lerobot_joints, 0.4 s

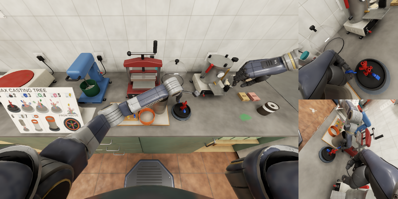R joints 77 82 -52 78 109 -104 -75, 437 -413 320, 24 -5 -97, 20 98 0, 9, tips 15 30 124, 16 63 125, 6 44 74, -10 40 66, -22 39 60. L joints -13 57 -57 72 26 -74 48, 498 -189 123, -7 -13 -99, -92 40 1, 0, tips 15 -39 124, 17 -51 125, 6 -44 67, -10 -42 59, -22 -40 54. Torso joints 667. Base. Head 0 53. Camera 108 -3 640, 61 0 -80, 0 -100 0
{"right_j1.pos": 77.1, "right_j2.pos": 81.8, "right_j3.pos": -52.4, "right_j4.pos": 78.1, "right_j5.pos": 108.6, "right_j6.pos": -103.8, "right_j7.pos": -75.2, "right_grip.pos": 9, "right_thumb_x.pos": 15.3, "right_thumb_y.pos": 29.6, "right_thumb_z.pos": 124.1, "right_index_x.pos": 15.5, "right_index_y.pos": 63.5, "right_index_z.pos": 125.0, "right_middle_x.pos": 5.8, "right_middle_y.pos": 43.7, "right_middle_z.pos": 74.5, "right_ring_x.pos": -10.0, "right_ring_y.pos": 39.8, "right_ring_z.pos": 65.9, "right_little_x.pos": -21.5, "right_little_y.pos": 38.8, "right_little_z.pos": 59.9, "left_j1.pos": -13.0, "left_j2.pos": 57.2, "left_j3.pos": -57.4, "left_j4.pos": 72.2, "left_j5.pos": 26.4, "left_j6.pos": -74.4, "left_j7.pos": 48.4, "left_grip.pos": 0, "left_thumb_x.pos": 15.1, "left_thumb_y.pos": -39.3, "left_thumb_z.pos": 124.2, "left_index_x.pos": 16.8, "left_index_y.pos": -51.1, "left_index_z.pos": 125.1, "left_middle_x.pos": 6.3, "left_middle_y.pos": -44.5, "left_middle_z.pos": 66.7, "left_ring_x.pos": -9.7, "left_ring_y.pos": -41.5, "left_ring_z.pos": 59.1, "left_little_x.pos": -21.7, "left_little_y.pos": -40.4, "left_little_z.pos": 54.2, "t1.pos": 666.8, "forward.pos": 0.0, "left.pos": 0.0, "turn_left.pos": 0.0, "pan.pos": 0.0, "tilt.pos": 52.6}

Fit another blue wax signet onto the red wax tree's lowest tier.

{"right_j1.pos": 77.1, "right_j2.pos": 81.6, "right_j3.pos": -52.5, "right_j4.pos": 78.1, "right_j5.pos": 108.6, "right_j6.pos": -103.7, "right_j7.pos": -75.3, "right_grip.pos": 10, "right_thumb_x.pos": 15.5, "right_thumb_y.pos": 29.6, "right_thumb_z.pos": 124.1, "right_index_x.pos": 15.3, "right_index_y.pos": 63.9, "right_index_z.pos": 125.0, "right_middle_x.pos": 5.7, "right_middle_y.pos": 43.7, "right_middle_z.pos": 74.4, "right_ring_x.pos": -10.1, "right_ring_y.pos": 40.6, "right_ring_z.pos": 66.6, "right_little_x.pos": -21.3, "right_little_y.pos": 38.8, "right_little_z.pos": 60.1, "left_j1.pos": -14.3, "left_j2.pos": 54.7, "left_j3.pos": -58.9, "left_j4.pos": 68.0, "left_j5.pos": 24.3, "left_j6.pos": -69.3, "left_j7.pos": 52.1, "left_grip.pos": 0, "left_thumb_x.pos": 15.9, "left_thumb_y.pos": -44.9, "left_thumb_z.pos": 122.4, "left_index_x.pos": 17.7, "left_index_y.pos": -45.9, "left_index_z.pos": 123.3, "left_middle_x.pos": 6.3, "left_middle_y.pos": -44.5, "left_middle_z.pos": 66.6, "left_ring_x.pos": -9.7, "left_ring_y.pos": -41.6, "left_ring_z.pos": 58.8, "left_little_x.pos": -21.5, "left_little_y.pos": -40.4, "left_little_z.pos": 54.3, "t1.pos": 668.0, "forward.pos": 0.0, "left.pos": 0.0, "turn_left.pos": 0.0, "pan.pos": -0.1, "tilt.pos": 52.6}
